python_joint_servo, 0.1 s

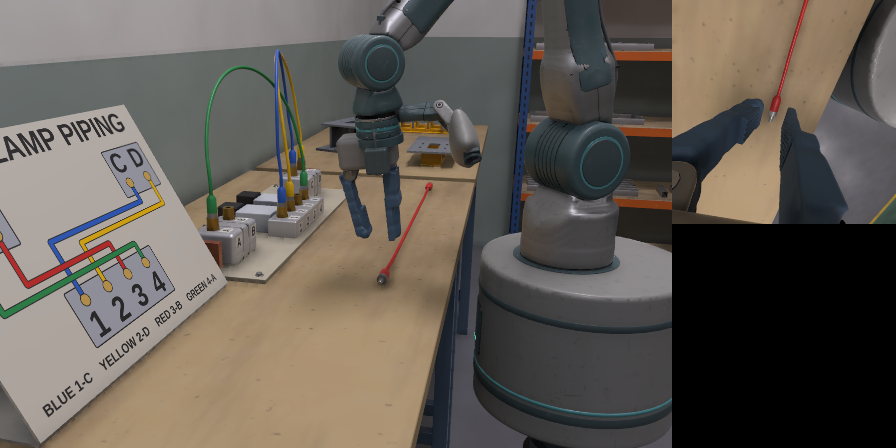R joints -41 6 131 0 51 -57, 282 220 81, -10 -9 -99, -98 -13 11, 27. Torso joints 125. Base. Camera 21 1154 374, 33 -90 -28, -94 -35 0
arm.servo_j([-0.717, 0.100, 2.280, 0.003, 0.896, -0.995])
arm.gripper.move(0.027)
torso.move(0.125)
base.move(0.000, 0.000, 0.000)

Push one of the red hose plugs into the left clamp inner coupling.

arm.servo_j([-0.688, 0.128, 2.317, 0.100, 0.827, -1.065])
